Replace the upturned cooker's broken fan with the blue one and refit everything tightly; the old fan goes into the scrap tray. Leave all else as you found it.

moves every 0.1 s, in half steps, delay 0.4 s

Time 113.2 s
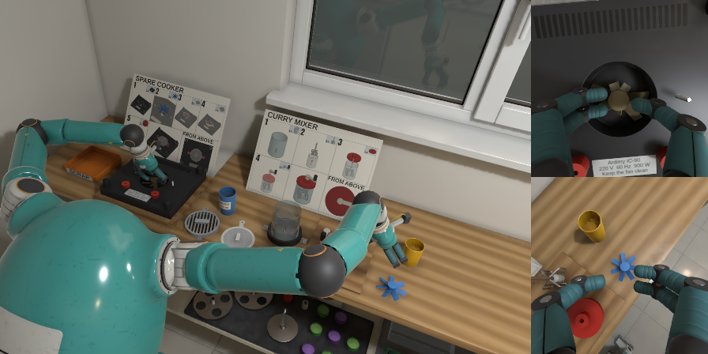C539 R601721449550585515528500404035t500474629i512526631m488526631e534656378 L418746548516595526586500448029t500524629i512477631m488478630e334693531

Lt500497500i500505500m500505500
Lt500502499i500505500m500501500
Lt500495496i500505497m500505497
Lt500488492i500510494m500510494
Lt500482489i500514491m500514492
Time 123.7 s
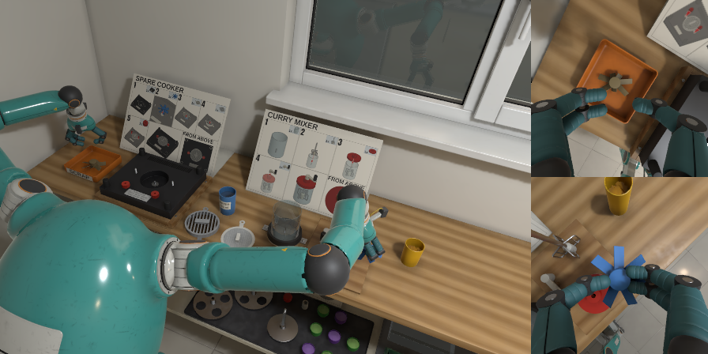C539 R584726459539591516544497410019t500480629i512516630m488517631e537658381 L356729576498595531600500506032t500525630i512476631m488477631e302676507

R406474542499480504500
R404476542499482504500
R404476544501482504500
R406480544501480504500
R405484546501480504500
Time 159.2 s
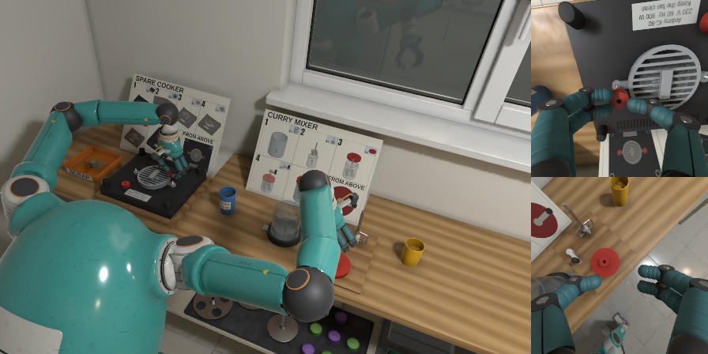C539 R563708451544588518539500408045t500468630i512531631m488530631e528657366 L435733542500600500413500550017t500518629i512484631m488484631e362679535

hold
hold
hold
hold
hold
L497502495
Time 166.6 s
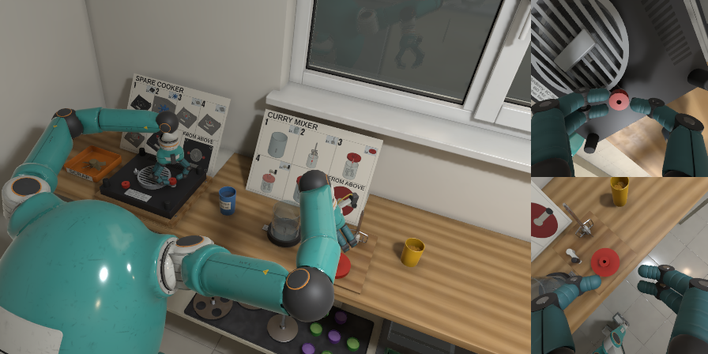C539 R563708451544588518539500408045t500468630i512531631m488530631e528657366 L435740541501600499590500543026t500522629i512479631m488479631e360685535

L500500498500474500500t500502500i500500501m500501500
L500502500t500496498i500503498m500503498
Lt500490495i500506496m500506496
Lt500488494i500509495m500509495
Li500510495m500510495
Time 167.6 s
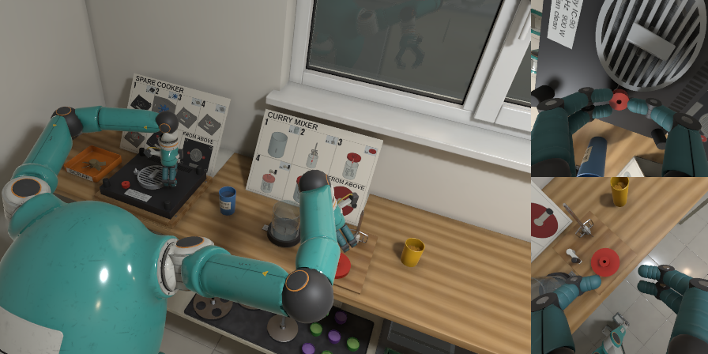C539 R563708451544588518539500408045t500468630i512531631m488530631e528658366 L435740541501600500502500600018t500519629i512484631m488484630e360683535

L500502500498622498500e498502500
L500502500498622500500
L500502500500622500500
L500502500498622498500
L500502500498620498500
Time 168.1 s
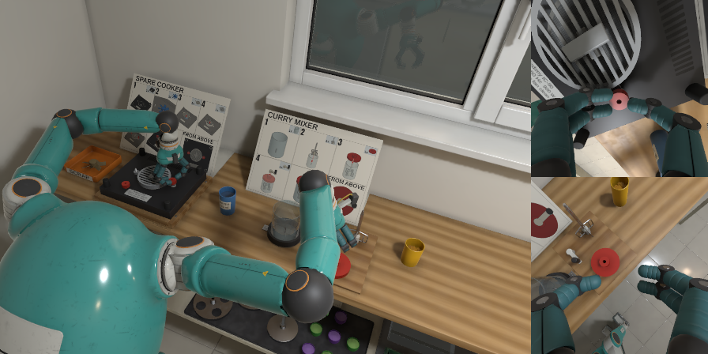C539 R563708451544588518539500408045t500468630i512531631m488530631e528658366 L435740541501600499586500550018t500518629i512484631m488484631e360685535

L500502502498620500500
L500502502500622500500e500502500
L500502502498622498500
L500502502498622498500
L500502502498622500500
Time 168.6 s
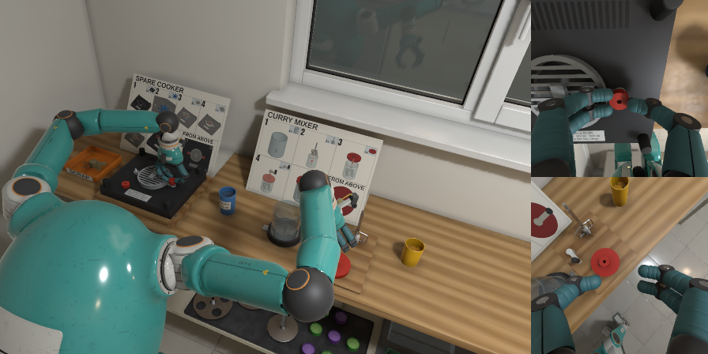C539 R563708451544588518539500408045t500468630i512531631m488530631e528657366 L435740540500600499589499454018t500519629i512484631m488484631e361686535

L500502500500622500500e500500500
L502502500498622500500
L502502500498622500500
L500502500498620500500
L500502500498622498500
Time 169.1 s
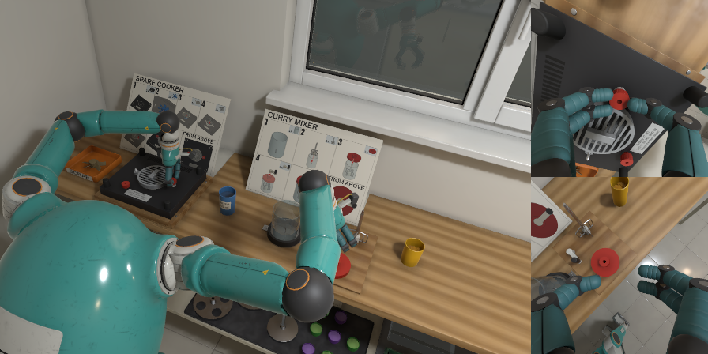C539 R563708451544588518539500408045t500468630i512531631m488530631e528658366 L435740540499600499486499401018t500519629i512484631m488484631e361688535

L500502500498594500500t500494497i500506497m500506497e498498500
L502502500500548500500t500501500i500501500m500501500
Lt500502500i500499500m500499500
Lt500503500i500497500m500497500
L500502500t500504500i500495500m500495500
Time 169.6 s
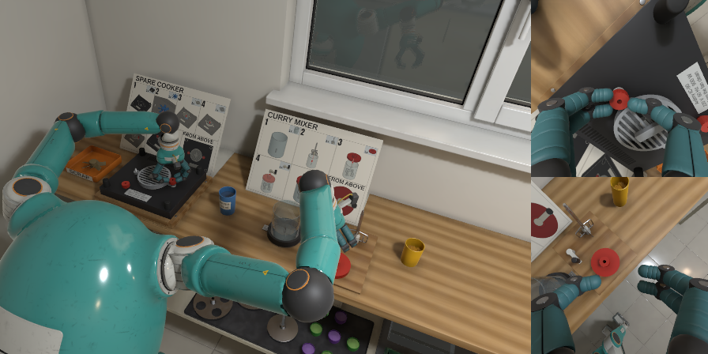C539 R563708451544588518539500408045t500468630i512531631m488530631e528658366 L435740541500600500405500468018t500519629i512484631m488484631e361688536

hold
Lt500501500i500497500m500497500
hold
L500500502500474500500
L500500502500426500500
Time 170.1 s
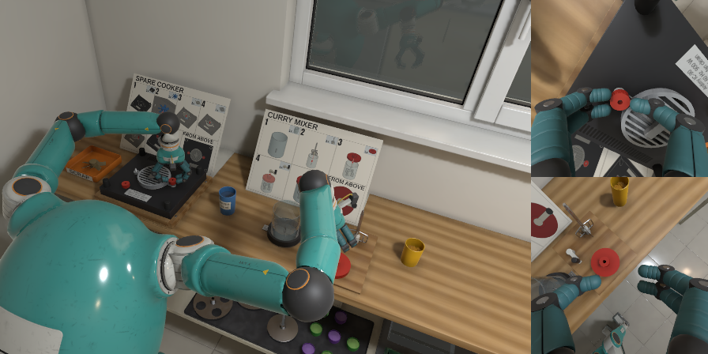C539 R563708451544588518539500408045t500468630i512531631m488530631e528657366 L435741541499600500402499479025t500523629i512481631m488481631e361688536

L500500500500392500500
L500500500502382500500t500499500
L500500500502380502500
L500500500502380502500e498494500
L500500500502380500500
L500500500502380500500
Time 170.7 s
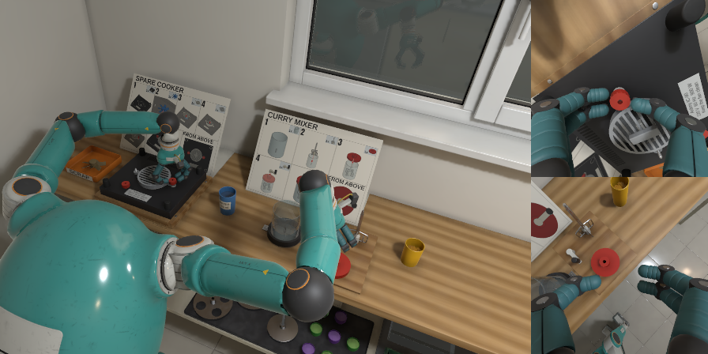C539 R563708451544588518539500408045t500468630i512531631m488530631e528657366 L435741541499600499422499438027t500523629i512479631m488479631e361688535

L500500500500380500500
L500500500500380500500e498492500
L500500500502380502500
L500500500502380502500
L500500500502380500500
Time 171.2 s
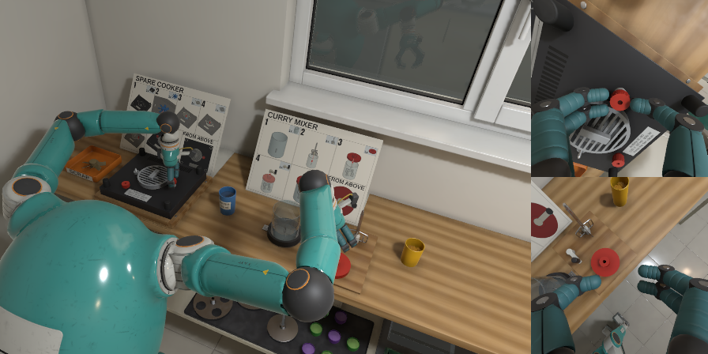C539 R563708451544588518539500408045t500468630i512531631m488530631e528657366 L435740541499600499520499402026t500522629i512479631m488479631e361687535

L500500500502380500500
L500500500502380500500
L500500500502380500500e498490500
L500500500500380500500
L498500500500380502500
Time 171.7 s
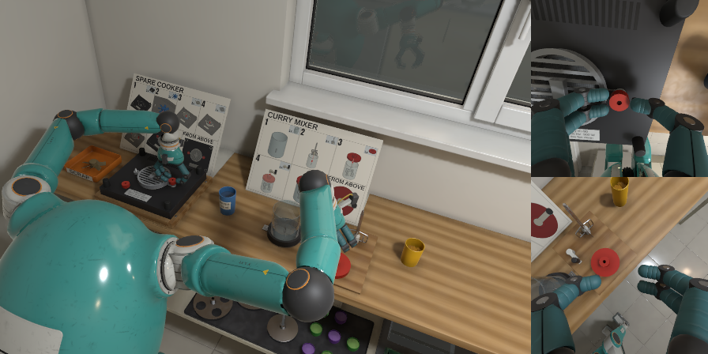C539 R563708451544588518539500408045t500468630i512531631m488530631e528657366 L435741541500600499597500474026t500522629i512479631m488479631e361686535

L500500500500380502500
L500500500502380502500
L500500500502382500500
L500500500502380500500e502488498
Re500500500 L500500500502380500500
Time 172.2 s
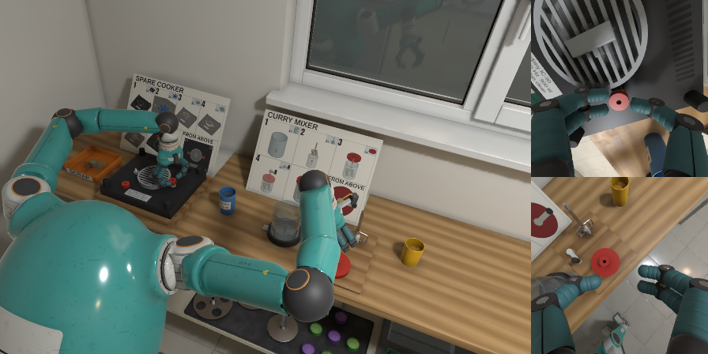C539 R563708451544588518539500408045t500468630i512531631m488530631e528657366 L435741541501600499574500567026t500522629i512479631m488479631e360685535

L500498500502380500500
L498502500500382502500t500495500i500506499m500505499
L500498500500380500500e504488499
L500502498500406500500i500505500m500505500
L500500500500452500500t500502500i500505500m500505500
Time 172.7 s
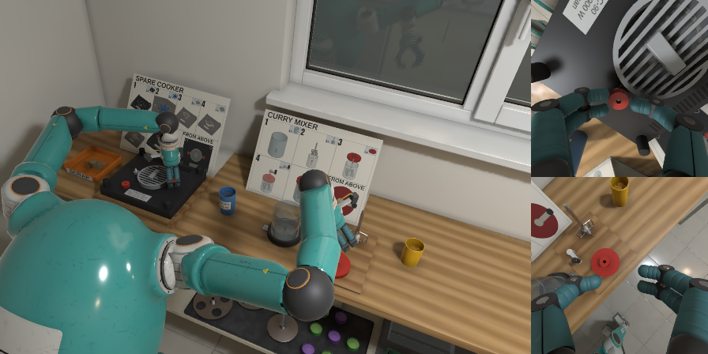C539 R563708451544588518539500408045t500468630i512531631m488530631e528657366 L435740541500600500473500596026t500522629i512479631m488479631e360683535

Li500499500m500505500
Lt500499499i500502499m500501499
Lt500493497i500505497m500504497
L500500500500526500500t500488494i500509495m500507495
L500500500500574500500t500492496i500508496m500506497
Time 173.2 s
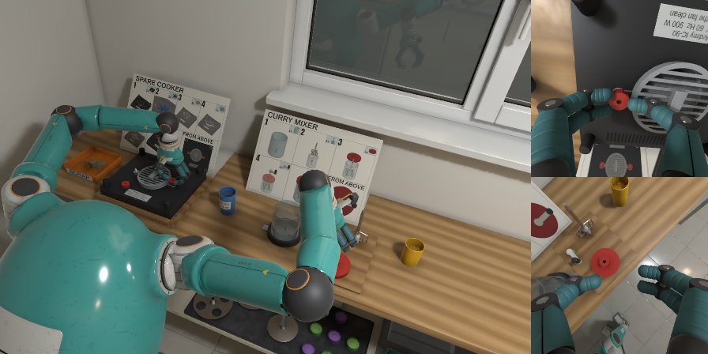C539 R563708451544588518539500408045t500468630i512531631m488530631e528657366 L435740541500600500405500532018t500519630i512484631m488484631e361682535

L500500500498608500500t500491496i500509496m500507496
L500500500498620500500m500508496
L500500500498620498500t500490495i500511495m500509496
L500500500498620498500t500488494i500512494m500510495
L500500500500620498500m500511494e500500500
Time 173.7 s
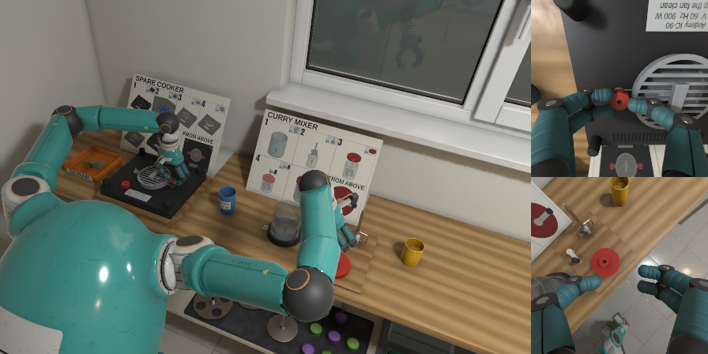C539 R563708451544588518539500408045t500468630i512531631m488530631e528657366 L435740541500600500415500553018t500519629i512484631m488485631e361682535

L500502500500620500500
L500502500498620500500
L500502502498620500500
L500502502498620498500
L500502502498618498500
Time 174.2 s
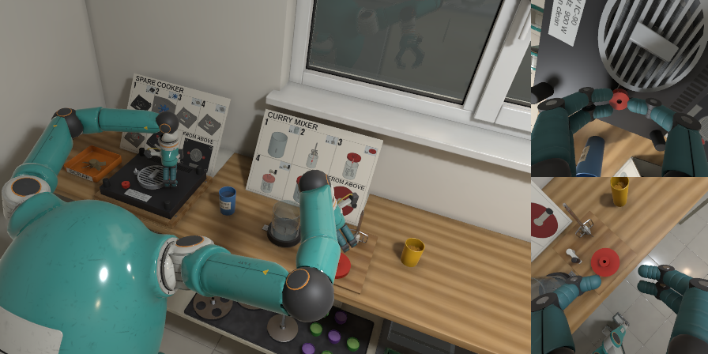C539 R563708451544588518539500408045t500468630i512531631m488530631e528657366 L435740541501600500509500600017t500518629i512484631m488484631e360684535

L500502502498620500500e500500500
L500502502500620500500
L500502502500620498500
L500502502498620498500
L502502502498620500500
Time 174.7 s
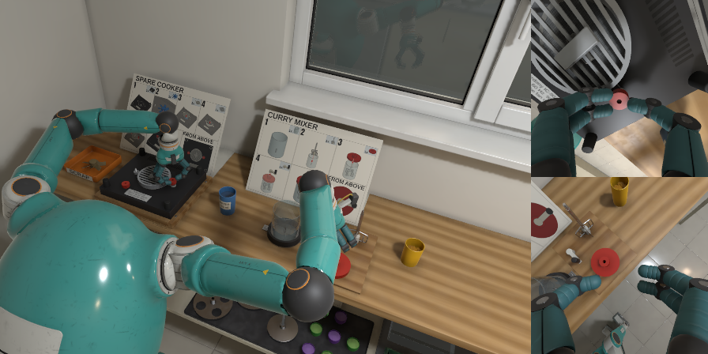C539 R563708451544588518539500408045t500468630i512531631m488530631e528657366 L435740540501600499593500537017t500518629i512484631m488484631e360686535

L502502502498620500500
L502502502498620500500
L502502502498620500500e500500500
L502502502498620498500
L502502500498620498500
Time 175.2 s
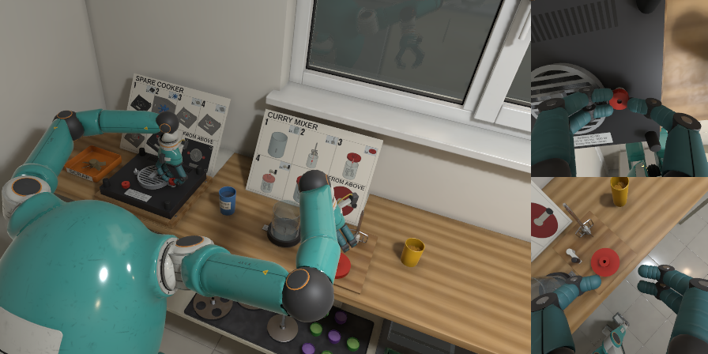C539 R563708451544588518539500408045t500468630i512531631m488530631e528657366 L435740540500600499581499442017t500518629i512484631m488485631e361687535

L502502500498620500500
L502502500500620500500
L502502500498620498500e498498500
L502502500498620498500
L502502500500594500500t500494497i500506497m500506497
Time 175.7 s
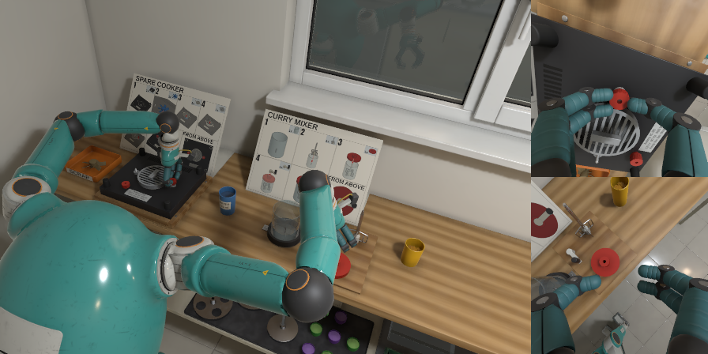C539 R563708451544588518539500408045t500468630i512531631m488530631e528658366 L435741541499600499474499404017t500519629i512484631m488485631e361688536

L502502500500546500500t500499500i500501500m500501500
Lt500502500i500498500m500498500
Lt500503500i500497500m500497500
Lt500504500i500495500m500495500
hold
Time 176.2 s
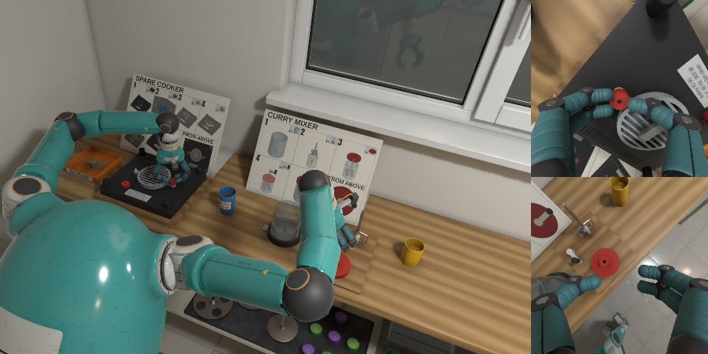C539 R563708451544588518539500408045t500468630i512531631m488530631e528657366 L435741541499600500404500474017t500519629i512484631m488485631e361688535

Lt500502500
Lt500500501m500498500
Lt500499500
hold
hold
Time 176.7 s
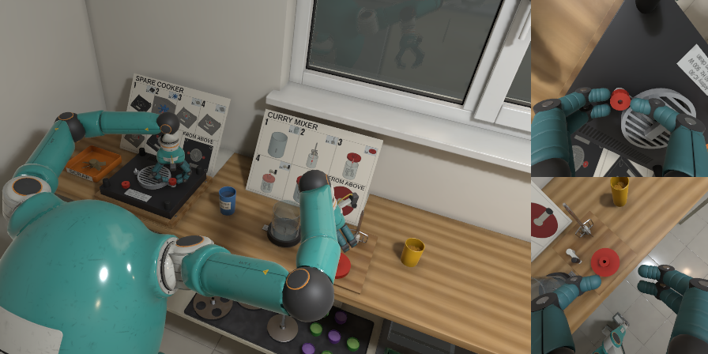C539 R563708451544588518539500408045t500468630i512531631m488530631e528657366 L435741541500600500402500479025t500523629i512480631m488481631e361688535

L500500500500450500500
L500500500502400502500
L500500500502382502500
L500498500502380500500
L498500500502378500500e498490500
L498500500500378500500
L500500500500378500500
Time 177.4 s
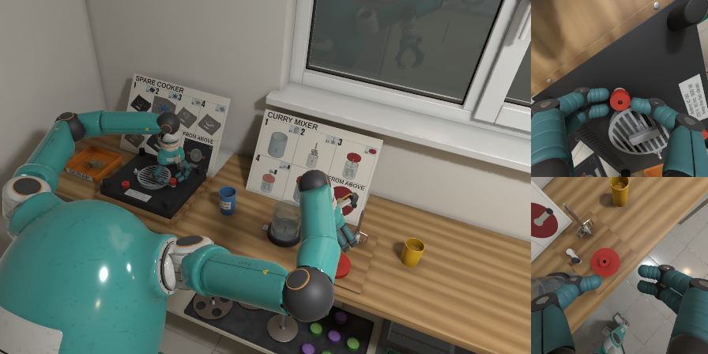C539 R563708451544588518539500408045t500468630i512531631m488530631e528657366 L435741541499600500422499437026t500522629i512479631m488479631e361688536

L500500500502378500500
L500500500502380502500
L500500500502380502500
L500500500502378500500
L500500500502378500500e498490500
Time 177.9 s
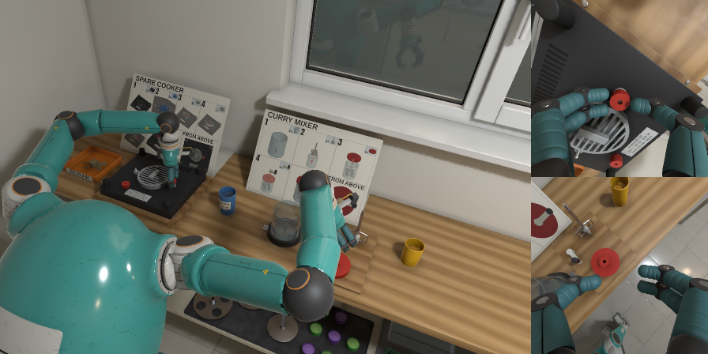C539 R563708451544588518539500408045t500468630i512531631m488530631e528657366 L435741541500600499523499403026t500522629i512479631m488479631e361687535

L500500500500378500500
L500498500500378500500
L500500500502378502500
L500500500502378502500
L500500500502378500500
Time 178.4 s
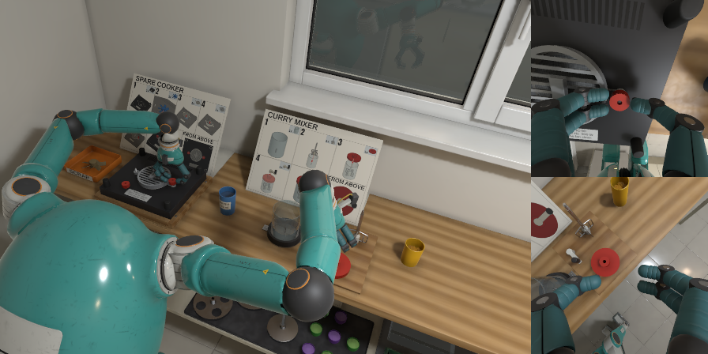C539 R563708451544588518539500408045t500468630i512531631m488530631e528657366 L435741541500600499597500478026t500522629i512479631m488479631e361686535

L498500500502378500500
L500500500502378500500e498492500
L500500500500378502500
L500500500500378502500
L500500500502388500500t500496500i500505499m500505499
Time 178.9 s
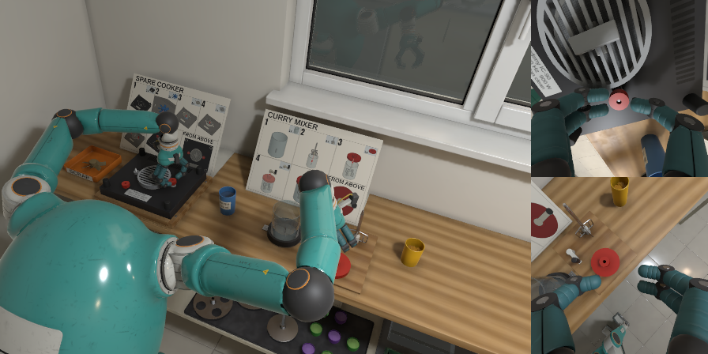C539 R563708451544588518539500408045t500468630i512531631m488530631e528657366 L435741541501600499571500571026t500522629i512479631m488479631e360685535

L500500500502430500500t500495500i500506499m500506499
L500500500500474500500
Lt500502500i500505500m500505500
Lt500499499i500502499m500502499
L500502500500500500500t500494496i500505497m500505497
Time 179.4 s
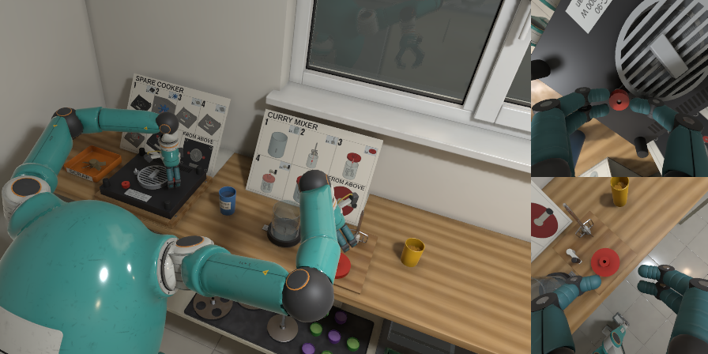C539 R563708451544588518539500408045t500468630i512531631m488530631e528658366 L435741541500600501463500593022t500520629i512481631m488481631e360684535

Lt500488494i500508495m500508495
Lt500488494i500509495m500509495
L500500502500508500500t500487494i500511495m500510495
L500500500500550500500e498498500
L500500500498594500500t500489494i500510495m500510495
L500502500498616500500t500492496i500508496m500508496
L500502500498622500500t500490495i500509495m500509495
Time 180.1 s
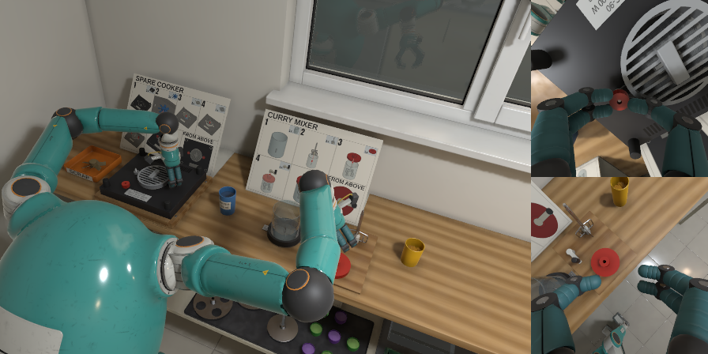C539 R563708451544588518539500408045t500468630i512531631m488530631e528658366 L435741541500600500459500591018t500519629i512484631m488484630e360684535

L500502500498622498500t500489495i500511495m500510495e500500500
L500502500498622498500t500488494i500512494m500511494
L500502500500622498500
L500502500500622500500
L500502500498622500500
